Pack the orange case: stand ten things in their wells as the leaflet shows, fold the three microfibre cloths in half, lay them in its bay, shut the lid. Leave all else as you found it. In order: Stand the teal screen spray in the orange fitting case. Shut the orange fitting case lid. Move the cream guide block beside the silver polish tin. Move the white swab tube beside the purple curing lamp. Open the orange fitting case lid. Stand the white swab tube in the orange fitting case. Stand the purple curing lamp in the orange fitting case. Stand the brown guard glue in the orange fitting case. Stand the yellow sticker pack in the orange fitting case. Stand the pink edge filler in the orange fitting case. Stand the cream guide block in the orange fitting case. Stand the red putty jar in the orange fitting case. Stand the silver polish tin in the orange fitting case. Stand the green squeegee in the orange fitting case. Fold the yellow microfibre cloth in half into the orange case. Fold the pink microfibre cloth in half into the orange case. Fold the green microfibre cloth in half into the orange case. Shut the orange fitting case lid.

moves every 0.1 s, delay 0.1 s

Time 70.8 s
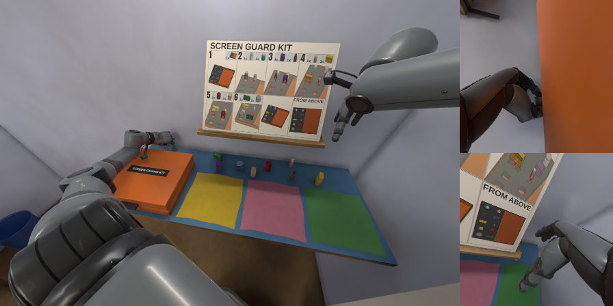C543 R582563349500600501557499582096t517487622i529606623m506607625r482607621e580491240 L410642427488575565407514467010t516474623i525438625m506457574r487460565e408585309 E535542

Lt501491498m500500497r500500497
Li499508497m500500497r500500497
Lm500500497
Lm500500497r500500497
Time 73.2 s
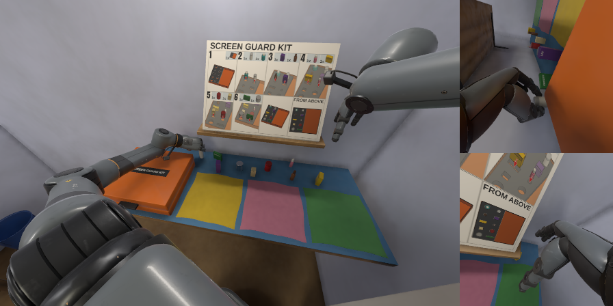C543 R582563349500600501557499582096t517487622i529606623m506607625r482607621e580491240 L462639408523576561403514519009t516473623i525438625m506455564r487458556e404582305 E535542

L514501481
L510503475500501500500
L506503473
L503503475
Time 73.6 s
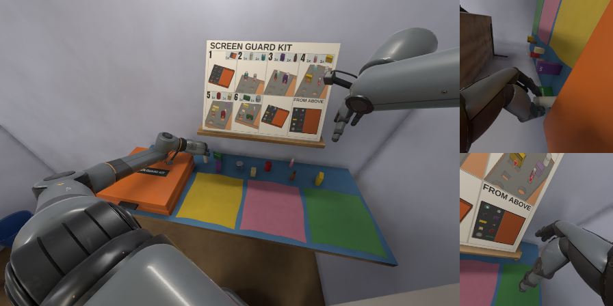C543 R582563349500600501557499582096t517487622i529606623m506607625r482607621e580491241 L467640398524576561403514521010t517473624i525438625m506455564r486457556e400581300 E535542

L501503480
L500503486
L500501493
hold
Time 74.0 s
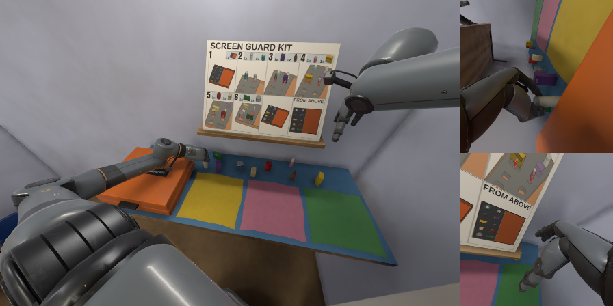C542 R582563349500600501557499582096t517487622i529606623m506607625r482607621e580491241 L467641391524576561403514521010t517473624i525438625m506455564r486457556e397581295 E535542

hold
L500502499
L500503499
L500504500
